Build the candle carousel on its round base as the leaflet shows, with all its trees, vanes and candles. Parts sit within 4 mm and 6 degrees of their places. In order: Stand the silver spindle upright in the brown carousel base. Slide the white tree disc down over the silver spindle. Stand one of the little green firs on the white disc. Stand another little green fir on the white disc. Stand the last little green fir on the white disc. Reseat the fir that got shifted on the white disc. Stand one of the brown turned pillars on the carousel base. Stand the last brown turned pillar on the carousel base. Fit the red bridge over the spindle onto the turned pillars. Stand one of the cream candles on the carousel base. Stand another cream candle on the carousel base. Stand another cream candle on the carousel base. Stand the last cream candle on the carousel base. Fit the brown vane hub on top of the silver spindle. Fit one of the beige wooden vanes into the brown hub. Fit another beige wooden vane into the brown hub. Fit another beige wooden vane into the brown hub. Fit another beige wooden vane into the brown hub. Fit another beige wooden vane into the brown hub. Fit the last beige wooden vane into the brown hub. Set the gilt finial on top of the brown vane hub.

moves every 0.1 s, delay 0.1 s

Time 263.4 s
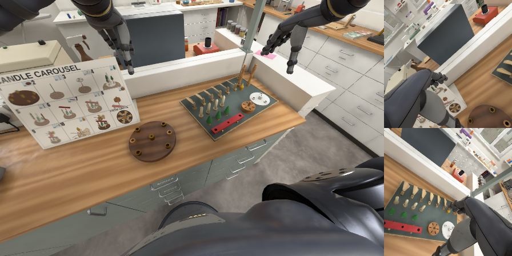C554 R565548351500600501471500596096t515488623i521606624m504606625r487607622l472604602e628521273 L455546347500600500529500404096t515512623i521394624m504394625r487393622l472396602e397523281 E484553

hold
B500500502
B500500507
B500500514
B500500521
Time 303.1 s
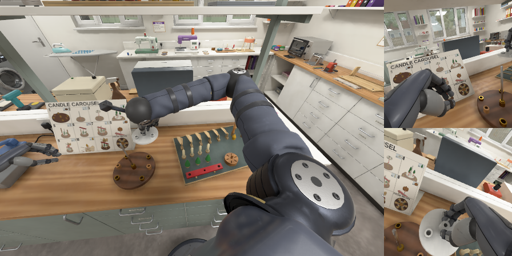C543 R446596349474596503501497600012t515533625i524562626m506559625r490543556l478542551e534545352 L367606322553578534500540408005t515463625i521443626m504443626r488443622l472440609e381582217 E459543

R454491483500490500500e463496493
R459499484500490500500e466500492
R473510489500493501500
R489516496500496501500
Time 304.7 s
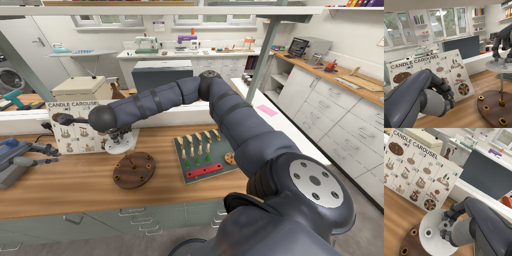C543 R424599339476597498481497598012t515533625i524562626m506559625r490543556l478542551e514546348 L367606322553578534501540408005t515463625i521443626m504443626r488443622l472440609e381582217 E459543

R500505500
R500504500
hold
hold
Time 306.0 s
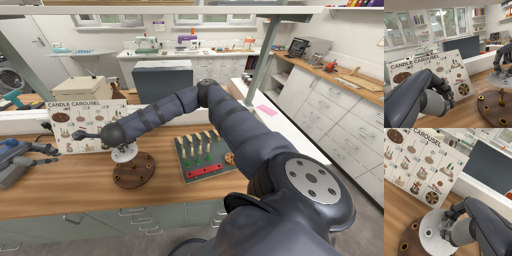C543 R425614338477597498481497598012t515533625i524562626m506559625r490543556l478542551e513552348 L367606322553578534501540408005t515463625i521443626m504443626r488443622l472440609e381582217 E459543

R501532499
R501533500t502516495i498488496e497516498
R501533500e498515498
R500530500e496514497
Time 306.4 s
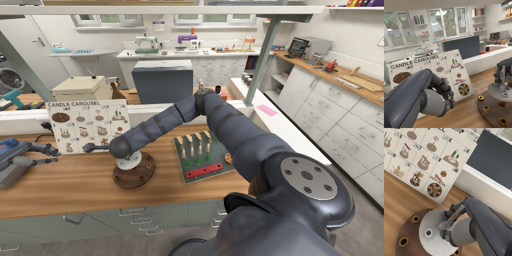C543 R425628338477597498481497598012t515533625i524562626m506559625r490543556l478542551e512560347 L367606322553578534501540408005t515463625i521443626m504443626r488443622l472440609e381582217 E459543

R500525500
R500517500
R500510500
R500505500
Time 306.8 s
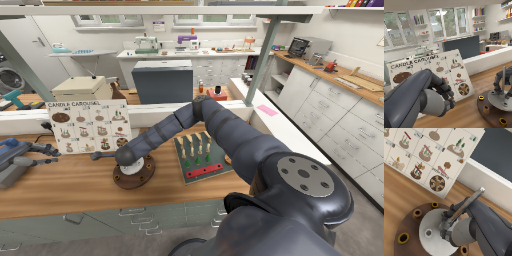C543 R425638338477597498481497598012t514533625i524562626m506559625r490543556l478542551e511566346 L367606322553578534501540408005t515463625i521443626m504443626r488443622l472440609e381582217 E459543

hold
hold
hold
hold
R501500500500499500500t501509498i499493498m500497499
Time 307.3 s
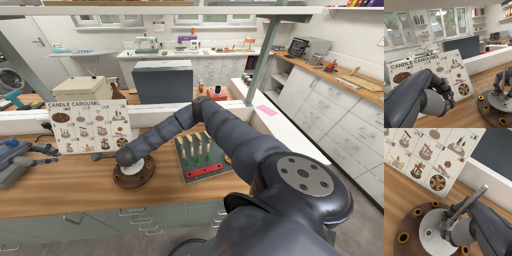C543 R425639338477597498481497598012t514533625i524562626m506559625r490543556l478542551e511567346 L367606322553578534501540408005t515463625i521443626m504443626r488443622l472440609e381582217 E459543

Rt500501500i500499500m500499500
R500500500500499500500t500499500i500501500m500501500
R500500500t500498500i500503500m500503500
Rt500497500i500504500m500504500
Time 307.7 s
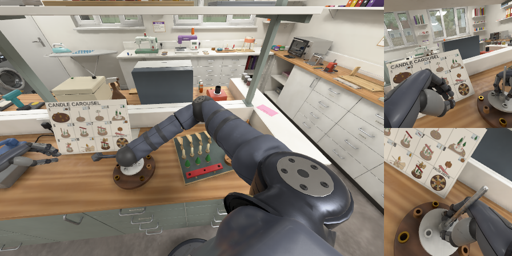C543 R425639338477597498480497598015t514531625i525563626m506560625r490543556l478542551e511566346 L367606322553578534501540409005t515463625i521443626m504443626r488443622l472440609e381582217 E459543

Rt500493499i499507499m500508500r500499502l500499501
Rt501492499i499507499m500508500r500498504l500498504
Rt501495499i499504499r501497505l501497504
Ri500501500m501503500r500499506l501499505e506516499
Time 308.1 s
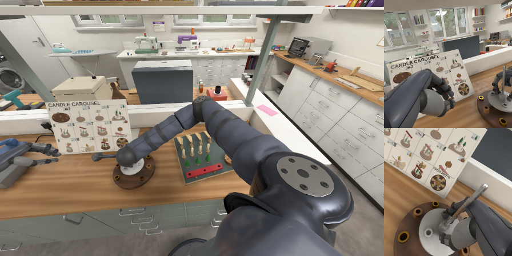C543 R425639338477597498480497598030t515524624i524570625m506568625r490541559l478540553e511566346 L367606322553578534501540408005t515463625i521443626m504443626r488443622l472440609e381582217 E459543

R500500499r500500504e512529498
Rr500501503l500500503e513533496
Rr500500502e510531494
Rr500500502l500500502e510531492
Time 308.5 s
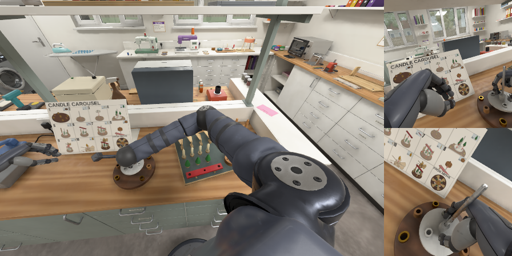C543 R425639338477597498480498598032t515523624i524570625m506570625r490541564l478539558e514576345 L367606322553578534501540408005t515463625i521443626m504443626r488443622l472440609e381582217 E459543

Re509531490
Rr500499501l501500501e507531488
Rr500499501e506526489
hold
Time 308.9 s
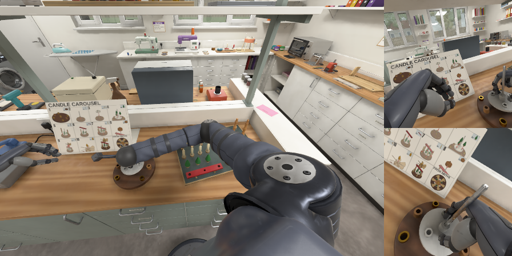C543 R425639338477597498480498598032t515523624i524570625m507570625r490540566l479539559e518589341 L367606322553578534501540408005t515463625i521443626m504443626r488443622l472440609e381582217 E459543

hold
hold
R505492500500498500500t500496500i500504500m500504500
R511485500500496500500t500492500i500508500m500509500
